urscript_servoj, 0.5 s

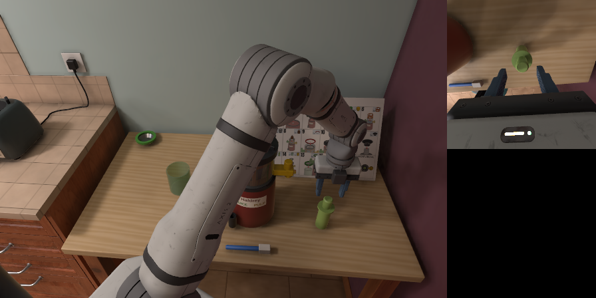R joints 17 33 100 0 46 -43, 583 -160 161, 0 0 -100, 44 -90 1, 54. Torso joints 509. Base. Camera -56 -226 816, 64 43 -64, 53 -85 -4
servoj([0.2952, 0.5829, 1.7493, -0.0028, 0.8036, -0.7436])
rq_move(129)
set_torso([0.509])
set_base([0.000, 0.000, 0.0000])

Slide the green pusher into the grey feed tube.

servoj([0.2986, 0.6486, 1.7647, -0.0030, 0.7227, -0.7467])
rq_move(161)
